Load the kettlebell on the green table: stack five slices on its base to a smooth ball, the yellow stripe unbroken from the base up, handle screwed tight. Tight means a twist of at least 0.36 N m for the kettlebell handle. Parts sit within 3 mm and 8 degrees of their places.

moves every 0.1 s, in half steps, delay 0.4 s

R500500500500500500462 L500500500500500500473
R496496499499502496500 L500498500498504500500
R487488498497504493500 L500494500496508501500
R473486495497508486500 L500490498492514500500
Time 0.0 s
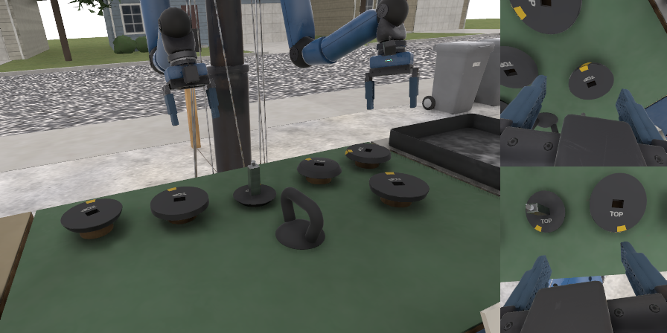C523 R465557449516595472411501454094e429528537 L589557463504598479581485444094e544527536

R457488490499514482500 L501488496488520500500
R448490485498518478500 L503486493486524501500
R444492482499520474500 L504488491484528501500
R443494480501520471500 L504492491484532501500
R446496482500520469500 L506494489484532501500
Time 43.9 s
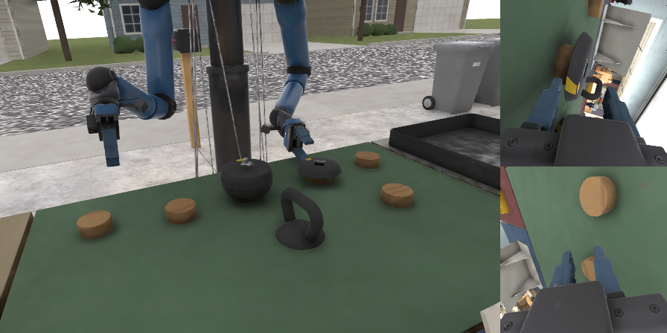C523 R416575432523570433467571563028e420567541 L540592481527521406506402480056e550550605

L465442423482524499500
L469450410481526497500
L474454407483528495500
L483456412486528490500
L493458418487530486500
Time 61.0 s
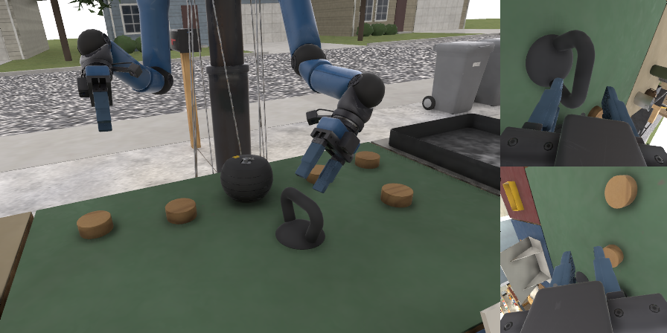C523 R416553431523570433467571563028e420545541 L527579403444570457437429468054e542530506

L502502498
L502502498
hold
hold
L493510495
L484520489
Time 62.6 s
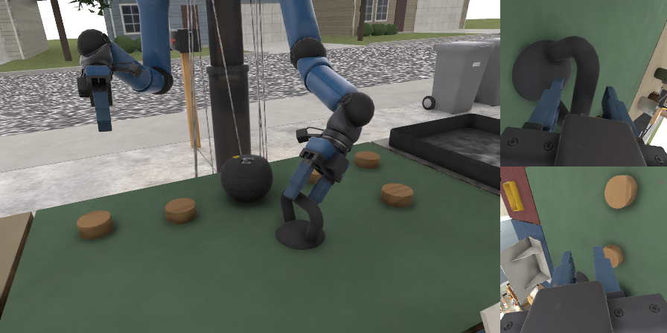C523 R416553431523570433467571563028e420545541 L521588397444570457437429468054e541525499

hold
L500498500500500500460
L500498500500500500466
hold
hold
hold
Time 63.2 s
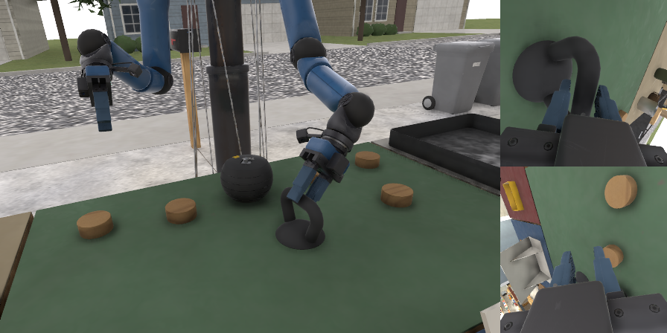C523 R416553431523570433467571563028e420545541 L521588397444570456437429468027e541525499

hold
L500490500500494500500
L500480502500490500500
L497462505500484500500
L493442507498478500500
L487424519496474501500
L482416532496470503500
L477406541496466503500
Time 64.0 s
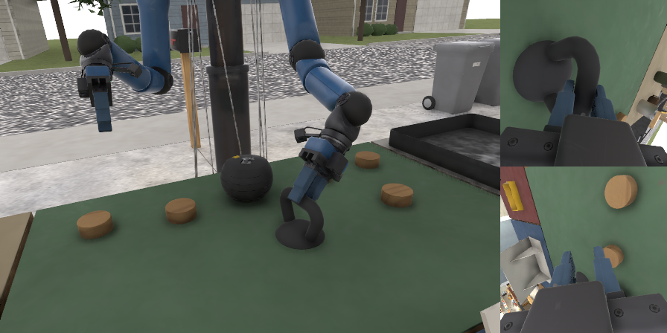C523 R416553431523571433467570563028e420545541 L521588398446571455438430465026e540528501

L474410544496464501500
L470422546494464501500
L468432549494464501500
L465434553496464503500
L462436560496464503500
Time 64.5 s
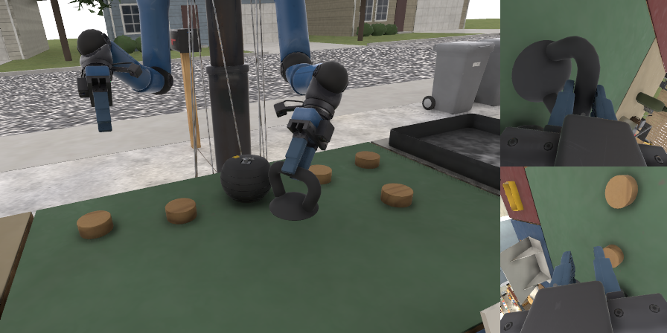C523 R416553431523571433467570563028e420545541 L517572404460572443449431448026e534537517

L456446571496466501500
L452454578494468501500
L450468581494472501500
L453484574496478501500
L461500560496482503500
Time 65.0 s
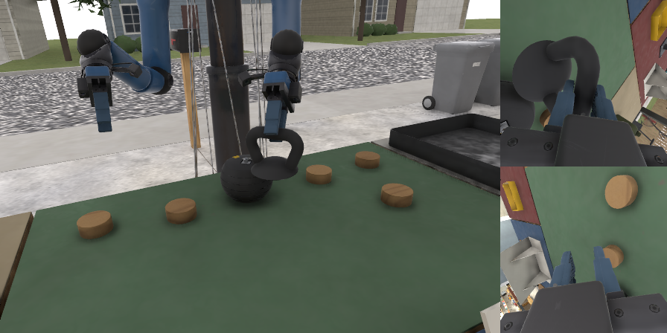C523 R416553431523571433467570563028e420545541 L509557419483572433470431434026e528543533

L472510544496486501500
L485512527496490501500
L492508514496494501500
L495498507498496500500
hold
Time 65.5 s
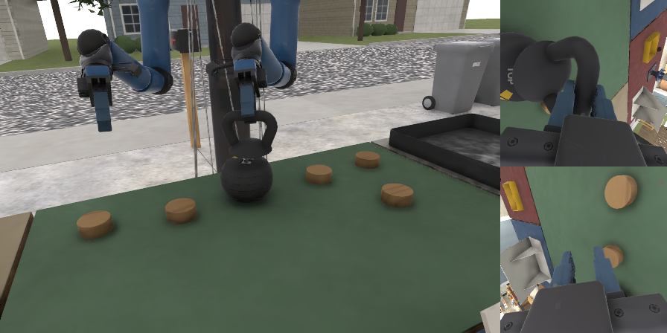C523 R416553431523571433467570563028e420545541 L497554439501572430488431429026e527545546

L499486504
hold
L499488506496500499500
hold
L499492506496500501500
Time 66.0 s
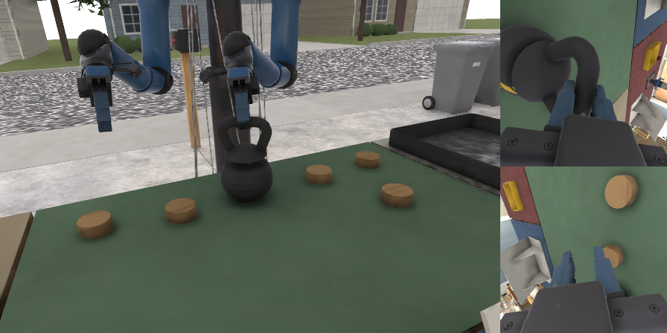C523 R416553431523571433467570563028e420545541 L495558442505572430492431428026e527545548

L500498510492500501500
L500504512492500500500
L500504510
L499502506
L501502504
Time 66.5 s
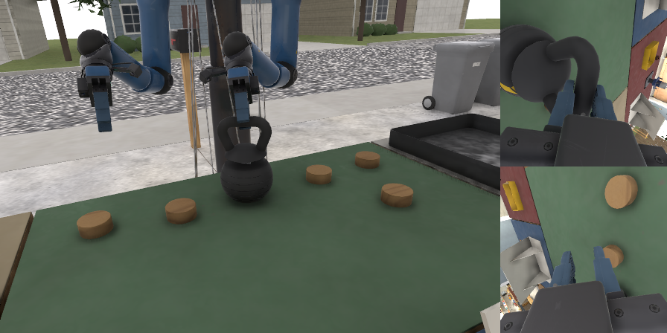C523 R416553431523571433467570563028e420545541 L494558442505570429492430429026e527545549

L501498504498506500500
L499494504498518500500
L499494504498528500500
L499494504498530500500
L499494504498528500500
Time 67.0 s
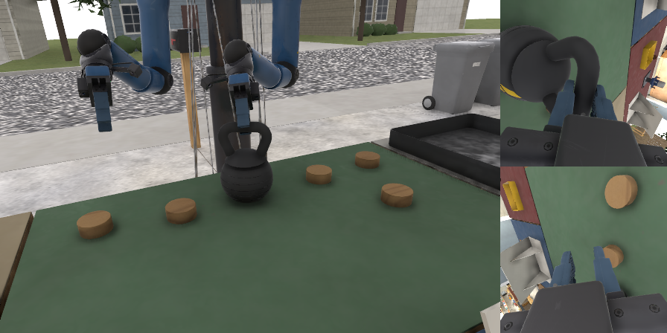C523 R416553431523571433467570563028e420545541 L495562443505568427492428431026e529545552

L499494504498528500500
L501494504498530500500
L501494504498528500500
L501494504498526500500
L501494504498526498500
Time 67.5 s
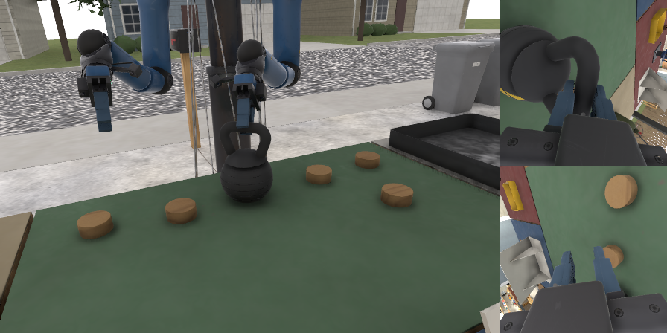C523 R416553431523571433467570563028e420545541 L494562443488568428476427436026e531546556

L501494504498518498500
L501494504500508500500
hold
hold
L500502500500500500520
